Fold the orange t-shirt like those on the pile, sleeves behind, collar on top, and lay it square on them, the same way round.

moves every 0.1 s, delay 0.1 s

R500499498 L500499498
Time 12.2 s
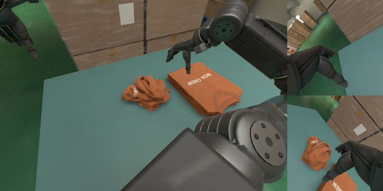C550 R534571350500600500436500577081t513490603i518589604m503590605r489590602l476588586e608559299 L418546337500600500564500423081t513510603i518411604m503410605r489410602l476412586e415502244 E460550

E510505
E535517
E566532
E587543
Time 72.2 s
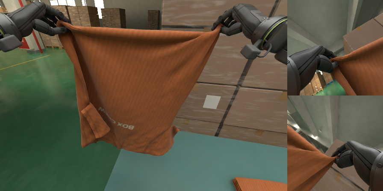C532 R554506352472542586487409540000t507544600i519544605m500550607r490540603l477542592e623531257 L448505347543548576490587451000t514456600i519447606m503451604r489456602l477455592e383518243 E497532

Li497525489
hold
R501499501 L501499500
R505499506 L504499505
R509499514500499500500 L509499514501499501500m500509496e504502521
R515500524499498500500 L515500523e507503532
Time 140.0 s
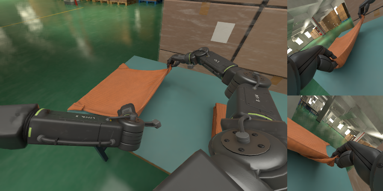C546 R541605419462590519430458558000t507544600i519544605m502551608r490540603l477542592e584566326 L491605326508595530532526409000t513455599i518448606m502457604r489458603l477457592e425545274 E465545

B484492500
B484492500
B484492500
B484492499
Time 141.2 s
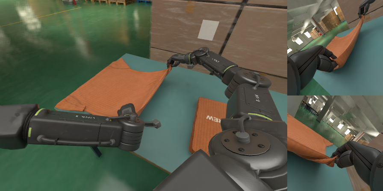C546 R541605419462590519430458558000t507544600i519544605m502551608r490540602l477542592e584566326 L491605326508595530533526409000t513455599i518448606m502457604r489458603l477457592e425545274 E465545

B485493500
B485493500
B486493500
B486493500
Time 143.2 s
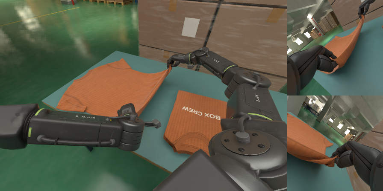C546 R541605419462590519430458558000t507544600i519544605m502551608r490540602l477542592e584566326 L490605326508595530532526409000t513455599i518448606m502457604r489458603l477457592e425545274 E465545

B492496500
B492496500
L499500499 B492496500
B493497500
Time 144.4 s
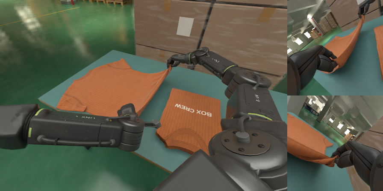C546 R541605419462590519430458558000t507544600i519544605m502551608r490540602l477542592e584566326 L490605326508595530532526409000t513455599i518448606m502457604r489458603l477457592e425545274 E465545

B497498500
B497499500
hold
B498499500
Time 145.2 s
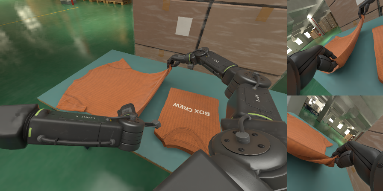C546 R541605419462590519430458558000t507544600i519544605m502551608r490540602l477542592e584566326 L490605326508595530532526409000t513455599i518448606m502457604r489458603l477457592e425545274 E465545

hold
hold
hold
E508500
E531500
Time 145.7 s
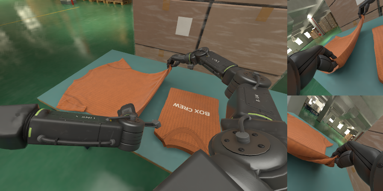C546 R541605419462590519430458558000t507544600i519544605m502551608r490540603l477542592e584566326 L491605326508595530532526409000t513455599i518448606m502457604r489458603l477457592e425545274 E465545

E561500
E582500
E582500
E560500
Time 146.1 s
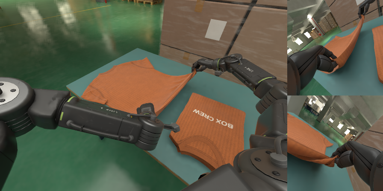C546 R585605404467590528446458573000t507544600i519544605m502551608r490540603l477542592e605566303 L513605325515595527510526404000t513455599i518448606m502457604r489458603l477457592e437545291 E479545

hold
hold
hold
hold
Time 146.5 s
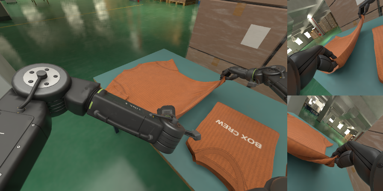C546 R611605389472590533458458580000t507544600i519544605m502551608r490540603l477542592e615566286 L528605322519595525495526404000t513455599i518448606m502457604r489458603l477457592e448545300 E488545

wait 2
R501502497499500499500 L502503497
R503506495 L504506495499500500500
R506512493498500497500 L508512492498500501500
R508516491498501497500 L510516490497501501500
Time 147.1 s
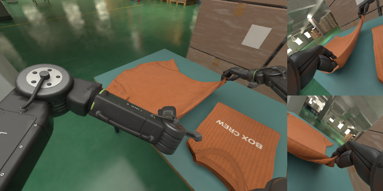C546 R612606388473591532458459581000t507544600i519544605m502551608r490540603l477542592e615566286 L529606322519595525494526404000t513455599i518448606m502457604r489458603l477457592e449546301 E488545

R509518490497501496500 L511519490497501501500
R509519490497501496500 L511520490497501501500
R508519491497501495500 L509521491
R507520491497501495500 L508521491497501501500
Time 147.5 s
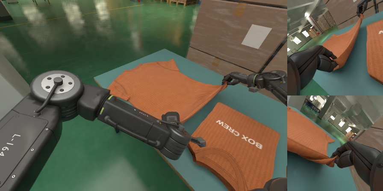C546 R615612385477593530457463582000t507544600i519544605m502551608r490540603l477542592e615567285 L533613319518596521493522403000t513455599i518448606m502457604r489458603l477457592e453550301 E488545

R506520491496502495500 L507522492497501501500e508524498
R505520492496502495500 L506522492496502501500e503527498
R504520492497503495500 L505523492496502501500e502531497
R503520493497503495500 L504523493496502501500e501531496
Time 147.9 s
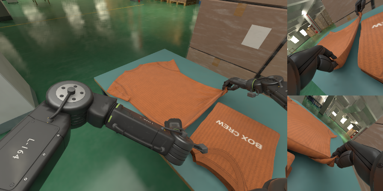C546 R618621383483595526457469585000t507544600i519544605m502551608r490540603l477542592e615568284 L536621316516597517492519402000t513455599i518448606m502457604r489458603l477457592e456558300 E488545

R502516493 L503519494e500526496
R501512494498502497500 L502515495498501501500e500522496
R500507496 L500509497
R500502498
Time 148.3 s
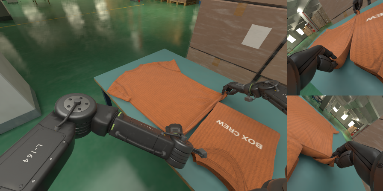C546 R619627381488596524458473587000t507544600i519544605m502551608r490540603l477542592e615569283 L537628314515598513490515402000t513455599i518448606m502457604r489458603l477457592e456567299 E488545

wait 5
L500499499
hold
hold
hold
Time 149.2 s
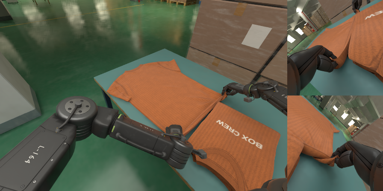C546 R620627381489597523458474587000t507544600i519544605m502551608r490540603l477542592e615569283 L537629314515598512489514402000t513455599i518448606m502457604r489458603l477457592e456568299 E488545

R499499498t509521487i497484492m502485492r500501500 Lt504482488i499523490m501505497l500499500
Rt507508496i498492496m502491494r500504500l499504500 Lt502494497i499515494m501501499r500497500l499496500
Rt506492503i498501500m502496497r500507500l499509501 Lt500510503i500506498m501496501r500493500l500495500
Rt506485505i499504501m502498498r500507500l500507500 Lt500515505i500503499m500494502l500494500
Rt507484505i499505500m501497497r500506500 Lt499518506i500504499m501494502r500495500l500495500
Rt507487503i499503500l501503499 Lt498516504i500504499m501495501
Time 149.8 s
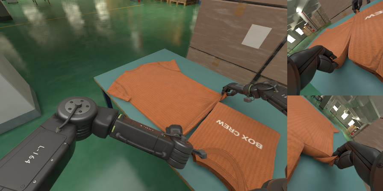C546 R620627381489597523458474587000t508537602i518547606m503550606r490546602l476549593e616569283 L537629314515598512489514402000t514461601i518448606m503454604r489453602l477452592e456568299 E488545

Rt504488501i499506499m501503499r500506500l500506500 Li500498499m501495500r500495500l500495500
Rt500496500i500504500m500504500l500505500 Lt500503500i500496500m500497500
Rt498501500i500502500m500504501r500503500 Lt501499499
hold
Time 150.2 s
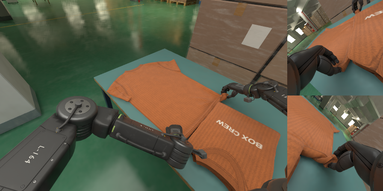C546 R620627381489597523458474587017t515523605i517553605m504551604r490552602l477554592e616569283 L537629314515598512489514402015t512476605i518449605m504448605r489448602l477447592e456568299 E488545

Rt499499499i500503500m500504500r500504500l500504500 Lt500503500i500496500m500496500r500496500l500496500
Rm500504500
Rt500497500m500503500r500503500 Lt500503500m500497500
hold
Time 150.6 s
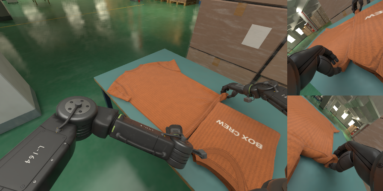C546 R620627381489597523458474587019t513524604i517555605m503555605r490556602l477557592e616569283 L537629314515598512489514402019t512476605i518445605m504445605r489444602l477443592e456568299 E488545

Rt500496500i500504500m500504500r500504500l500504500 Lt500504500i500496500m500497500r500497500l500496500
hold
Lm500497500
hold
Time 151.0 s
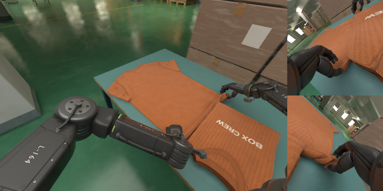C546 R620627381489597523458474587027t512520604i518559605m503559605r490560602l477561592e616569283 L537629314515598512489514402027t512480605i518441605m504441605r489441602l477439592e456568299 E488545

Rt500496500i500503500m500503500r500503500l500504500 Lt500504500i500496500m500496500r500496500l500496500
Ri500503500m500503500r500503500
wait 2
Rt500496500i500504500m500504500r500504500l500503500 Lt500504500i500497500m500496500r501496500l500496500
Li500497500
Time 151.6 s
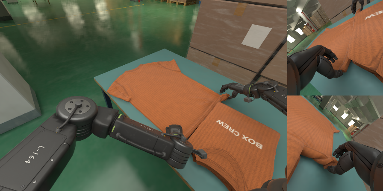C546 R620627381489597523458474587034t512516604i518563605m503563605r490563602l477565592e616569283 L537629314515598512489514402035t512484605i518437605m504437605r489437603l477435592e456568299 E488545

hold
Rl500501500
hold
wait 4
R501491499t500499500i500501500m500501500r500501500l500501500 L499492497e503492501
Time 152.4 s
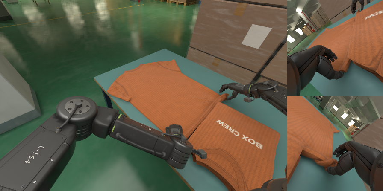C546 R620627381489597523458474587042t512512604i518566605m503567605r490567602l477568592e616569283 L537629314515598512489514402042t512488605i518434605m504433605r490433603l477431592e456568299 E488545

R504483498t500497500i500503500m500503500r500503500l500503500 L499484496t501502500i500498500m500498500r500498500l500498500e504481503
R506472498 L498473495t501503500i500497500r500497500l500497500e503467505
R506465497 L498466495t500502500i500498500r500498500l500499500e501461505
R504462498 L497462498t500502500i500498500m500498500r500498500l500499500e499461504
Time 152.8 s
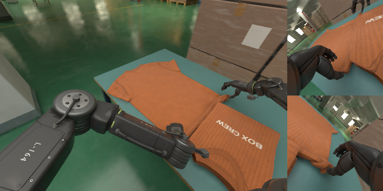C546 R621622380489597523458474587046t512510604i518569605m503569605r490569602l476571592e616567282 L537623313515598513489514402045t513490605i518432605m503432605r490431603l477429592e456563299 E488545

R501462498500501500500 L497462502m500499500
R497464499500503500500 L496463508
R494465499 L494464513
R491467500500504500500 L492466520
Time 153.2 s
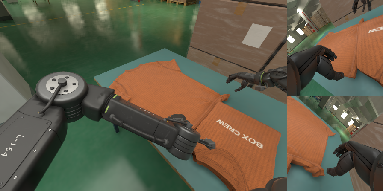C546 R622608380490597523460474588047t512510604i518569605m503569605r490570602l476571592e619561280 L536609315515598512489514402048t513491605i518431605m503431605r490430602l476428592e455551300 E488545

R488469500500503500500 L491468525
R487475500500503500500 L492473525
R488481500 L493479522
R492489499 L495488513
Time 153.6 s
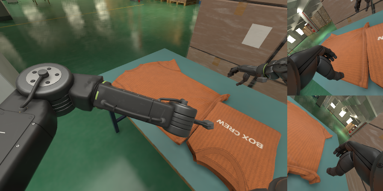C546 R618598381491597524463475589047t512510604i518569605m503569605r490570602l476571592e621558277 L534599323515598512489514402048t513491605i518430605m503431605r490430602l476428592e450545301 E488545

R496494499500501500500 L497494506
hold
hold
hold
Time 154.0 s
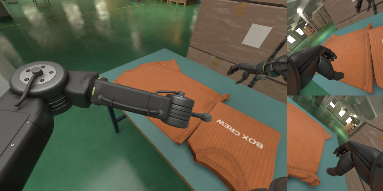C546 R617597381491597524464475590047t512510604i518569605m503569605r490570602l476571592e621557277 L533597326515598512489514402048t513491605i518430605m503431605r490430602l476428592e448544300 E488545

hold
B502503496
B506508489
B512514481
B517520473
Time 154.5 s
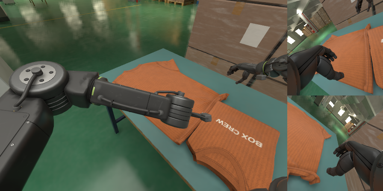C546 R617597381491597524464474590047t512510604i518569605m503569605r490570602l476571592e620557278 L533597326515598513489514402048t513491605i518430605m503431605r490430602l476428592e448544300 E488545

B522526466
B526531458
B530535451
B534539445
